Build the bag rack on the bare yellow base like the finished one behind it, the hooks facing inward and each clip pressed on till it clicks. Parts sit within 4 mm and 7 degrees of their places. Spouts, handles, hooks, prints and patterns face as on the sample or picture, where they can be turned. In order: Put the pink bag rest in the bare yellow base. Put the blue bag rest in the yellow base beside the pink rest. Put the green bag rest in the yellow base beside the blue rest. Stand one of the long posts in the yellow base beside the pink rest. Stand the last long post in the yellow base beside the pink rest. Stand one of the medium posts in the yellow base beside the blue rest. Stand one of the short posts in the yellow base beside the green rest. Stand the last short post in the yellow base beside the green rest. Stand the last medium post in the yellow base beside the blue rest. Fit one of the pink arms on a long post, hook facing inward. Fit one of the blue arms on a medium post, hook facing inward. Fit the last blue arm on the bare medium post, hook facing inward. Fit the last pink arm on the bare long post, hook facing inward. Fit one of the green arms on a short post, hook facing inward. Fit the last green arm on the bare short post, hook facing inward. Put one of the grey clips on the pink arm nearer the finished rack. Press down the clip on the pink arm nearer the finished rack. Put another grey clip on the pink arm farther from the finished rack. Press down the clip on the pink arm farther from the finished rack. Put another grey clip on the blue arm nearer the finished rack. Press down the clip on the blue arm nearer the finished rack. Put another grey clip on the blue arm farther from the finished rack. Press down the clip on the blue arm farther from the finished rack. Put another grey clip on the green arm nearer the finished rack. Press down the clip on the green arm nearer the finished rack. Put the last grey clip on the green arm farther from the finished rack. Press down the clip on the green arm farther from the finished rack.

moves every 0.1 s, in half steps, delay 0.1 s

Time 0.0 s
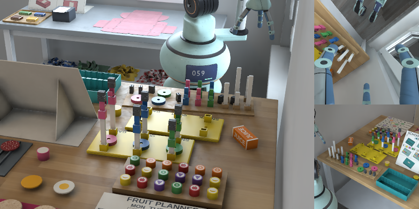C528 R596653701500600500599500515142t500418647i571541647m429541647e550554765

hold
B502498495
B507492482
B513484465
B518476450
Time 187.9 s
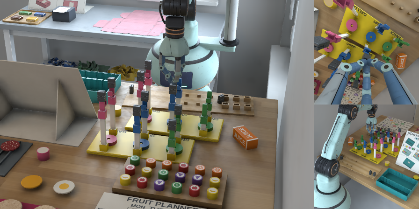C528 R515665608500600500597500477000t500493647i507504647m494504648e520581693

R500506500
R500508500
R500510500
R498516501
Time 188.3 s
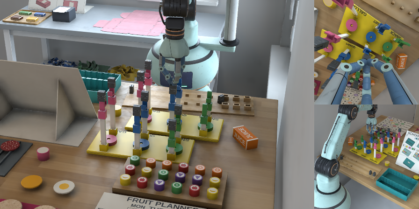C528 R515665608500600500597500477000t500493647i507504647m494504648e520581692

R497524499t500504498
R499530498t500508496i489494494m511494494
R499532498t500512493i484491490m516491490
R499534498t500513493
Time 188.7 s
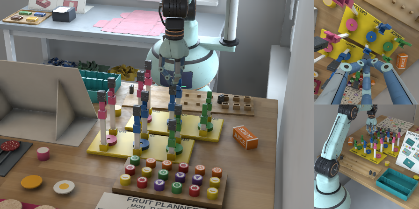C528 R514666608500600498597500477000t500494647i506503647m495503647e520581692

R499532498
R499524498m516491490
R499512498
R499502498
R500492500
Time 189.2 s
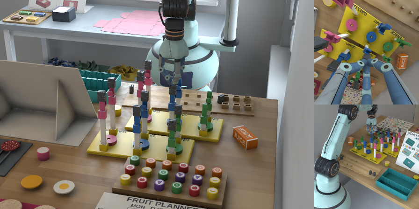C528 R514666608500600499597500477000t500494647i506503647m495503647e520581692

R500486500
R500484500
hold
hold
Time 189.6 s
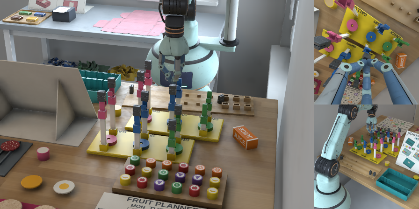C528 R514664608500600500597500477000t500494647i506504647m495504647e520581693

hold
R507488508500496500500t500509494i487492491m513492491
R518480521500490500500t500498498i498499496m502498496
R536492545500480500500t500486500i511507499m489506499
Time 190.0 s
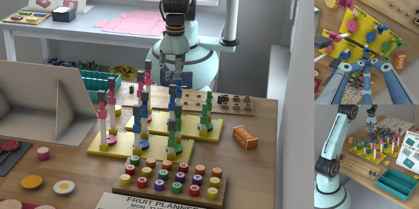C528 R515662609500600500598500479000t500493647i506503647m494504647e521580693

R554514564500468500500t500482500i516510500m484510500
R563530573500460500500i514509501
R566538577500458500500t500493500i509505501m491505501
R565542577502458499500t500498500
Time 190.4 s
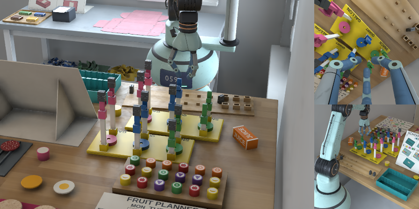C528 R527666623500600499600500504030t500476646i519512646m481512646e524571703

R565544577502456499500
R565544577500456500500
R564542575500458500500
R565542577502458499500
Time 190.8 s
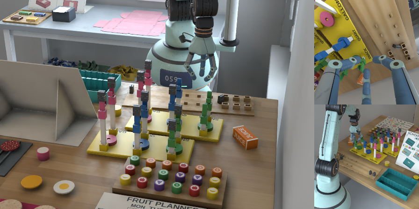C528 R541675640500600499593501536033t500475646i521513646m479512647e529566712

R565544577502458499500
R561548572502460499500
R560554570502462499500
R549562557500474500500
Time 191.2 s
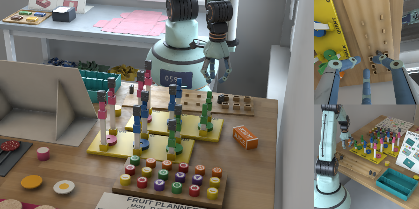C528 R557687658499600500576500566033t500475646i521513646m479512647e534563717

R539570546499486498500
R522560526501494497500
R508544512
R503520503
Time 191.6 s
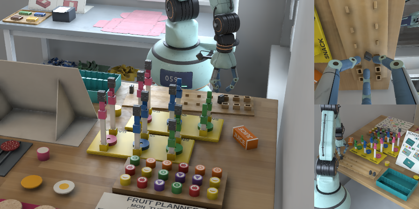C528 R562699665500600500571500571033t500475646i521513646m479512647e538566713

R501506502
hold
hold
R499512498
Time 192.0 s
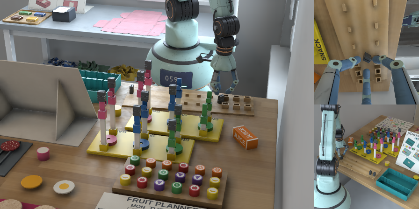C528 R562700665500600500571500571033t500475646i521513646m479512647e539567711

R500526500
R500530500
R498524501
R498516501
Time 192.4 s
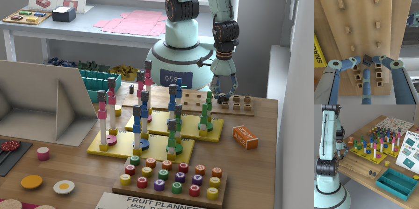C528 R562706665500600500571500571033t500475646i521513646m479512647e541570707

hold
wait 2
Rt500510500i491495500m504498500
hold
Rt500505500i496497500m504498500
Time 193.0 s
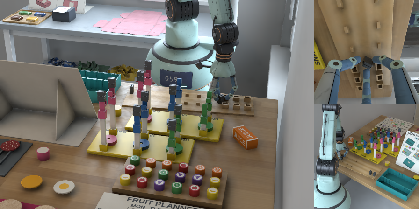C528 R562707665500600500571500571031t500477646i521512647m479512647e541570707

Rt500503500i496498500m505497500
hold
Rt500501500i499500500m502499500
Rt500504498i495497497m505497497
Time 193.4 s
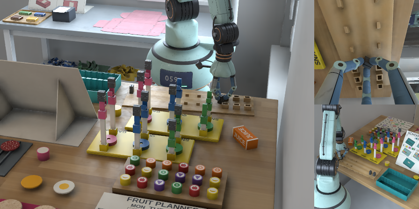C528 R562707665500600500571500571017t500484647i514508647m484509647e541570707

Rt500507497i491494495m509495495
Rt500510495i487493493m512493493
Rm511494494
Rt500508496i489494494
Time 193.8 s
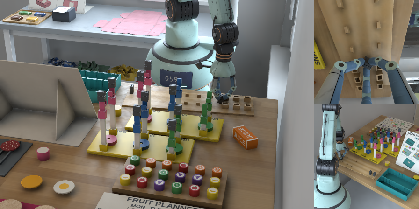C528 R562707665500600500571500571013t500486646i513507646m486508646e541570707

hold
hold
R495484498500502500500
R489468491500506500500
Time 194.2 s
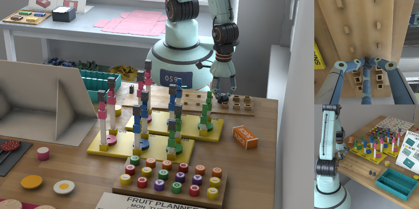C528 R562705665500600500571500570013t500487645i512507646m486508646e540570708

R471450478500518500500
R454440465501530502500
R443434456501540502500
R440432455500546500500
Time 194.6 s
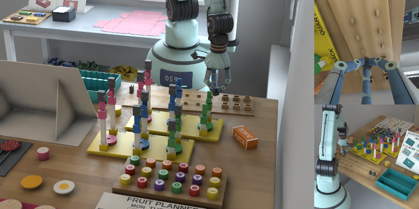C528 R554695660500600500582500558013t500487645i512507646m486508646e536566712

R438430454500548500500
R438432454501548502500
R439430451503550501500
R440432453500548500500
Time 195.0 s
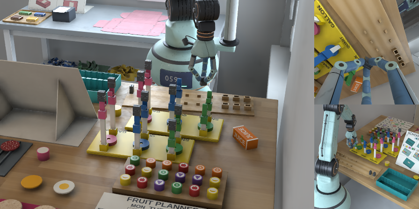C528 R541679649500600500597500524013t500487645i512507646m486508646e529563717

R437432452500548500500
R438434454501546502500
R439440451501540502500
R442452454500530500500
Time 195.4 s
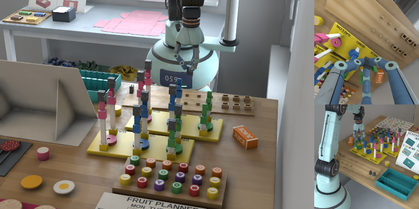C528 R527664639500600501599500489013t500487645i512507646m486508646e525563717

R457480468500518500500
R475504481i488495494m511495495
R490510491
hold
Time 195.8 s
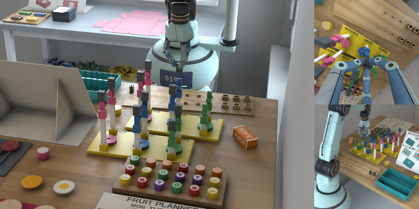C528 R519661633501600501597500478013t500487645i512507646m486508646e522565713

hold
R501500502
R501502502
R502512499499500503500
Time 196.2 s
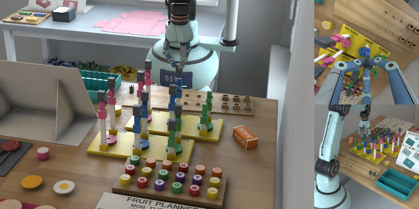C528 R519661633500600501598500478013t500487645i512507646m486508646e522565713

R504524499
R504526499
R502520499
R500516500
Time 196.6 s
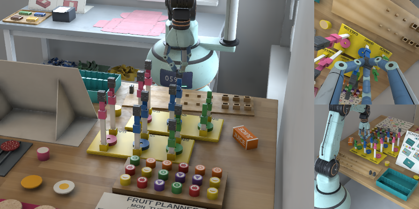C528 R520666632499600500598501478013t500487645i512507646m486508646e523566711

R500512500
R500512500
R500514500
R500510500
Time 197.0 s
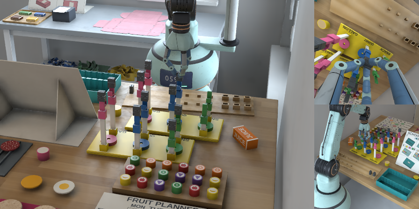C528 R520669632499600500598501478013t500487645i512507646m486508646e523567710

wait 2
Rt500505498i491496496m509496496
Rt500502499i497499499m503499499
Rt500499500i501501500m499501500
Rt500497500i503502500m497502500
Rt500496500i503502500m497502500
hold
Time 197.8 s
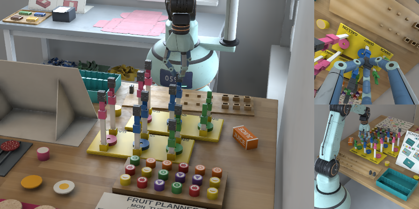C528 R520670632499600500598501478016t500485646i514508646m484509646e523567710

Rt500497500i502501500
Rt500497500i502501500
Ri502501500
Rt500498501
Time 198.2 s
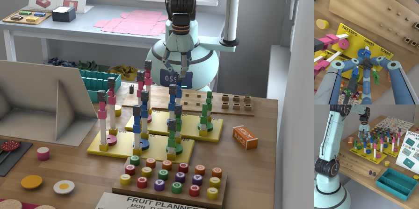C528 R520670632499600500598501478023t500481646i516510646m482510646e523567710

R500498500
R500492500
R500484500
R501478502
R500476500
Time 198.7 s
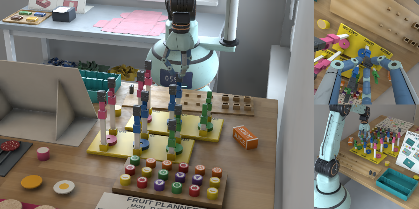C528 R520668632499600500598501478025t500479647i517511646m482510646e523567710

R500484500
hold
hold
hold
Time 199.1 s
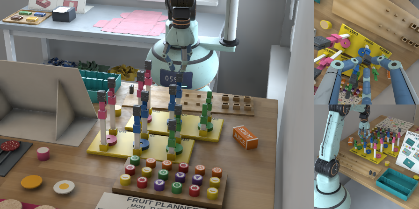C528 R520665633499600500598501478025t500479647i517511646m482510646e523566712

Rt500505500i497498500m503498500
R501500497
R503500497t500505500i497498500m503498500
R504500499t500505500i496498500m504498500
Rt500505500i497498500
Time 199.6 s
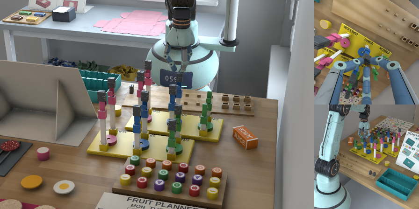C528 R520665632499600500598501478017t500484647i515509646m485508646e523566711

R502500499t500505500i497498500m504498500
Rt500505500i496498500m504498500
R502500499t500505500i496498500m504498500
Rt500505500i496498500m504498500
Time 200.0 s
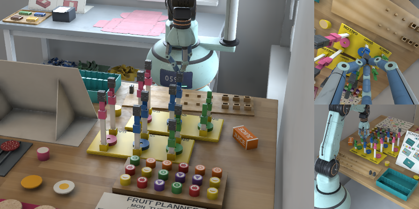C528 R521665632499600500598501478007t500490647i511507646m489506646e523566711

Rt500505500i496497500m504498500
Ri496497500m504498500
Ri496497500m504497500
Rt500503499i498498499m502498499
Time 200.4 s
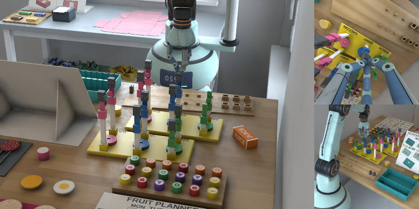C528 R521665632499600500598501478000t500494648i508505648m492505648e523566711

R500502500t500506497i494496497m506496497
R500506500
R500510500
R500512500
R498516501t500507497i493495496m507495496
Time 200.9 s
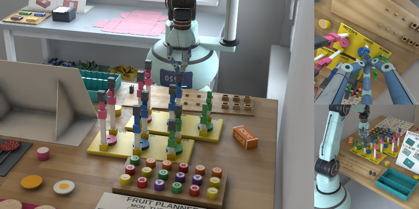C528 R521665632499600500598501478000t500495647i507505647m493505647e523566711

R496524501t500510494i488492492m512492492
R496530501t500513493i485491490m515491490
R498532501t500512493
R500532500
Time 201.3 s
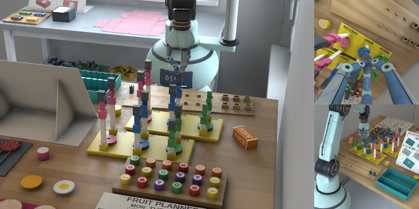C528 R520666632499600499598501478000t500496646i506505646m494505646e523566711

R500532500
R500524500
R500512500
R500502500
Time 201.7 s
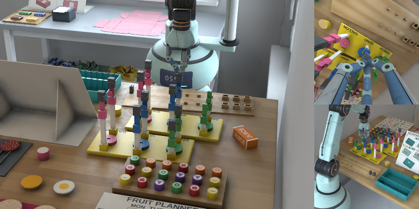C528 R520666632499600500598501478000t500496646i506505646m494505646e523566711

R500490500
R500486500
R500486500
hold
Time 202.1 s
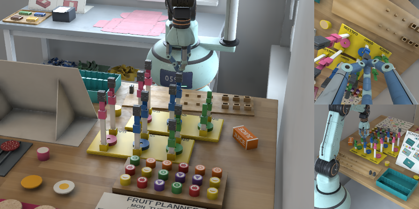C528 R520664632499600500598501478000t500495646i506505646m494505646e523566712

R499498498
hold
R500500500
R499498503i487491491m513491491
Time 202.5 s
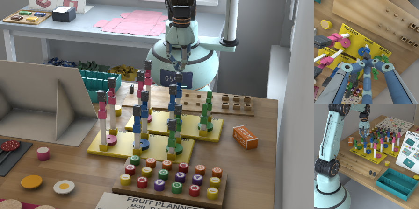C528 R520664632499600500598501478000t500495646i506505646m494505646e523566712

R496490508500496500500t500505496i492494494m508494494
R489484517500492500500t500493499i504501498m497501498
R473496539500486500500t500485500i511506500m489506500
R459512560500478500500t500485500i511507501m489507501
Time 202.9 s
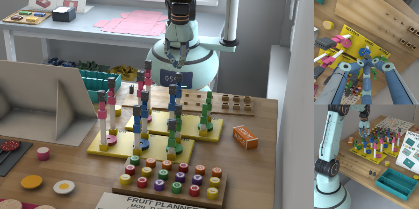C528 R518662635499600500598501482001t500492646i508505645m493505645e522565714

R453528571500474500500
R449538574500472500500t500496500i505502501m495502501
R451544572500470500500i501500500m498500500
R451544572500470500500
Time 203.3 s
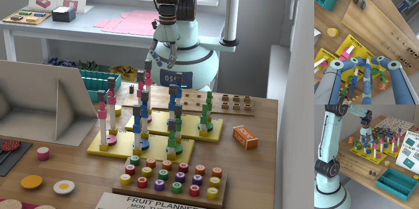C528 R508668651500600499600500502025t500479646i518511647m483511647e520560723

R451544572501470502500
R451544574501470502500
R453544573503470501500
R453546571503472501500
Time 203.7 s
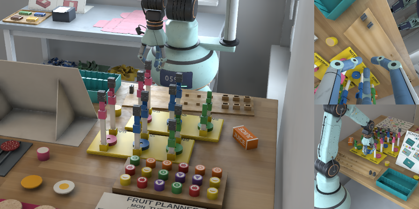C528 R497678667500600499597500525025t500479646i517510647m482510646e518558729

R453552567500474500500
R459556560500476500500
R467564552501482502500
R474564536501492502500
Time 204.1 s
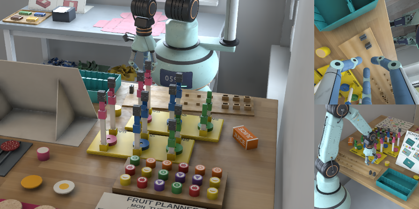C528 R487690681501600499590500543025t500479646i517510647m482510646e514559729

R486554520
R494536508
R499520504
hold
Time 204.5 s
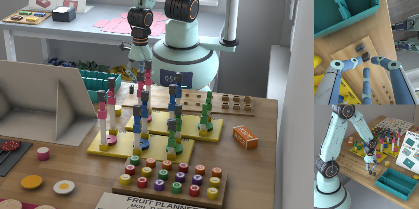C528 R485700685500600500590500545025t500479646i517510647m482510646e509562723

R500500500500498500500
hold
hold
R500512500
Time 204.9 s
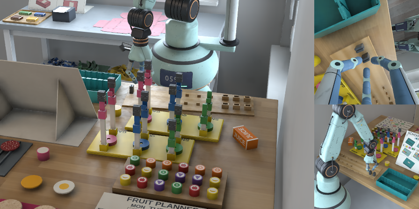C528 R485700685500600500589500545025t500479646i517510647m482510646e509562722

R500526500
R500530500
R500526500
R500516500
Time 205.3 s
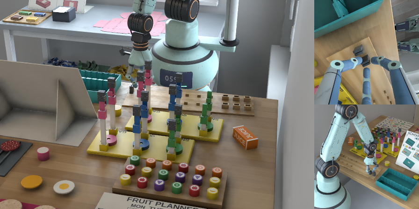C528 R485705685500600500589500545025t500479646i517510647m482510646e507564719

hold
hold
hold
Rt500504500i496497500m504498500
hold
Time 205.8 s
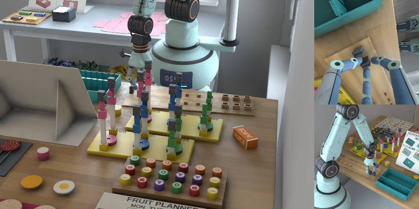C528 R485707685500600500589500545025t500479646i517510647m482510646e506566717

Rt500504500i496497500m504498500
Rt500500501i499500500m501500500
Rt500503499i495497498m505497498
Rt500507497i491495495m509494495
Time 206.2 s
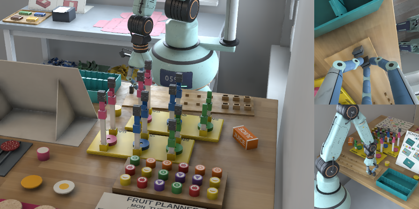C528 R485707685500600500589500545017t500483646i514508647m485509647e506565717

Rt500505498i493496497m507496497
Rt500505498i494497497m507496497
Ri494497497m507496497
Rt500506497i493496496m507496496
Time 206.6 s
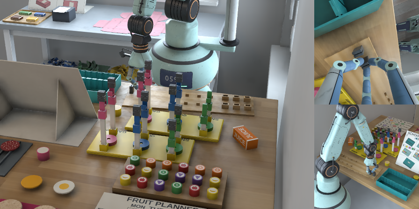C528 R485707685500600500589500545014t500484646i512507646m487508646e506565717

hold
R500490500m508495496
R500472500
R500446500500506500500i493496496m508495496
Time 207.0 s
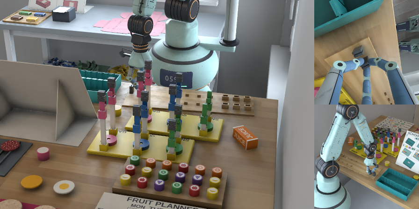C528 R485706685500600500589500545013t500484646i512507645m487508646e506565718

R501422502500514500500t500506497i492496496
R503406497500524500500m508495495
R511398488500532500500t500508496i491495495m510494494
R520402472500540500500
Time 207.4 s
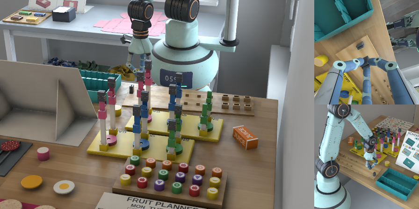C528 R485690685500600499593500536013t500484646i512507645m487507646e514558730

R532412453500546500500
R543430434500548500500
R552448423500548500500
R557460415499548498500
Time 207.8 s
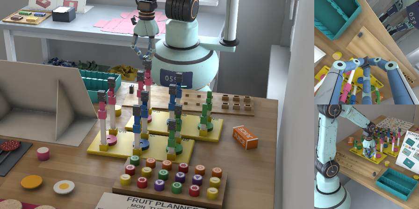C528 R493669673498600499600502499013t500484645i512506645m488507645e520556738

R559470412499548498500
R559472412499548498500
R561472412498550501500
R559474414498548501500
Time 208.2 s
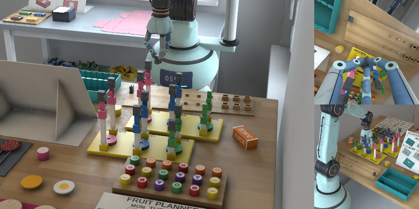C528 R504663656498600500595502468013t500484645i512506645m488507645e520557731

R559474414499548498500
R557472415499548498500
R557472415498548501500
R557474415498548501500
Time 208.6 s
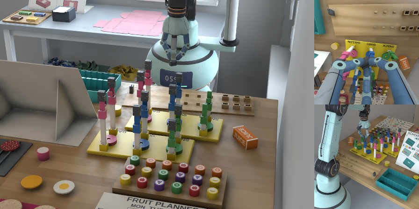C528 R517657637497600500577502436013t500484645i512506645m488507645e522562718

R561472412498550501500
R559476412498546501500
R559482414499542498500
R556502417499536498500
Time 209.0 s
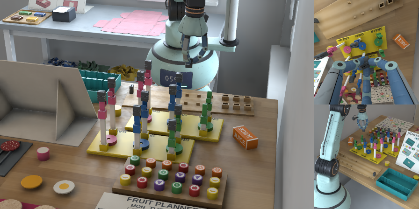C528 R532650616496600501546503411013t500484645i512506645m488507645e528575699

R551532426498528501500
R537562443498518501500
R521580468497508499500
R506576487
